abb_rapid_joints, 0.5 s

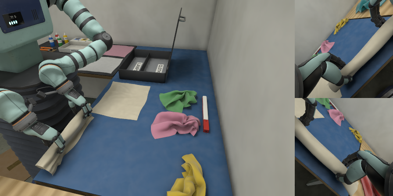R joints -13 49 -34 133 25 -78 75, 264 -243 54, -6 0 -100, 100 1 -6, 24, tips 14 23 104, 18 59 105, 4 59 105. L joints 50 7 -93 103 56 -123 152, 258 -72 54, -6 0 -100, -100 -2 6, 22, tips 13 -22 105, 18 -56 106, 4 -57 105. Torso joints 355. Base. Camera 662 -528 527, -21 79 -58, 97 25 0
T_ROB_R: MoveAbsJ [-12.9,48.8,-33.7,132.6,24.7,-78.4,74.5], vmax, fine, tool0;
T_ROB_R: g_MoveTo 23.7;
T_ROB_R: Set_thumb [13.8,22.9,103.6];
T_ROB_R: Set_index [18.0,58.9,104.9];
T_ROB_R: Set_middle [3.9,59.4,104.6];
T_ROB_L: MoveAbsJ [50.2,6.5,-93.2,103.3,56.1,-123.2,152.2], vmax, fine, tool0;
T_ROB_L: g_MoveTo 22.0;
T_ROB_L: Set_thumb [13.1,-21.8,104.7];
T_ROB_L: Set_index [17.9,-56.3,105.6];
T_ROB_L: Set_middle [4.0,-56.6,104.7];
Set_torso [355.4];
Set_base [0.0,0.0,0.0];

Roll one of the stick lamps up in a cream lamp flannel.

T_ROB_R: MoveAbsJ [-12.0,46.8,-35.4,126.9,18.0,-71.7,73.3], vmax, fine, tool0;
T_ROB_R: g_MoveTo 8.9;
T_ROB_R: Set_thumb [14.1,33.4,100.6];
T_ROB_R: Set_index [17.1,51.4,103.0];
T_ROB_R: Set_middle [3.9,56.8,103.6];
T_ROB_L: MoveAbsJ [48.0,6.3,-94.5,98.4,47.7,-117.6,148.3], vmax, fine, tool0;
T_ROB_L: g_MoveTo 6.8;
T_ROB_L: Set_thumb [14.2,-37.1,100.5];
T_ROB_L: Set_index [17.7,-47.3,102.5];
T_ROB_L: Set_middle [4.0,-52.1,103.2];
Set_base [-0.1,0.0,0.0];
